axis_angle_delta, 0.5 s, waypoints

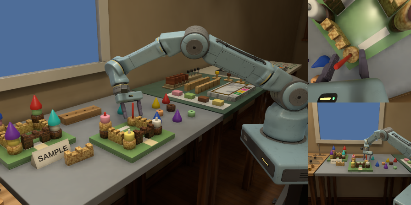R 676 -38 65, -21 46 -86, 91 42 0, 53. Camera 609 892 439, -4 -94 -33, -100 4 1

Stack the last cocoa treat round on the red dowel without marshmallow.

position: -2.2 -2.7 7.1; rotation: -0.73 -0.33 0.60 4.6; gripper: 5.6
